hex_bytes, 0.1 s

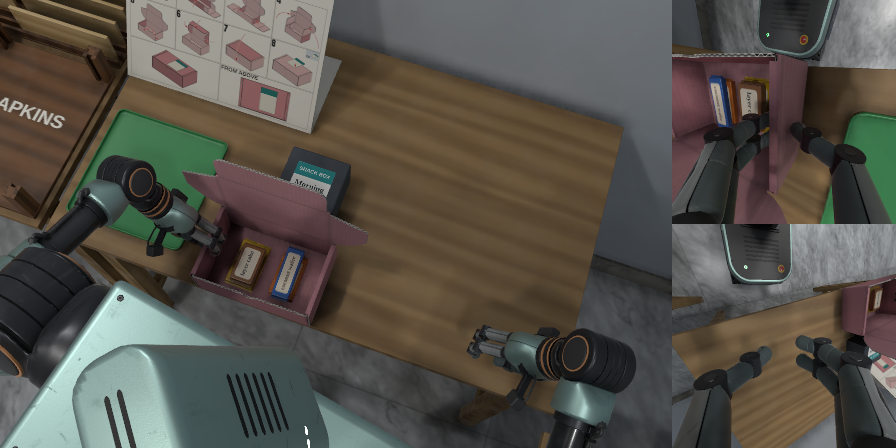R 245 1095 203, -37 91 20, -80 -42 43, 26, tips 0 -22 145, 12 21 146, -12 21 147. L -238 1215 431, 41 90 -15, -85 44 31, 13, tips 0 15 145, 12 -15 147, -12 -15 147. Base. Camera 1279, 0 93 36, 100 0 0

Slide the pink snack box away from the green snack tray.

800800800800800800CB7800800800800800800800800800800800800800800800FFF8007A77D38008397E08008487DF800800800
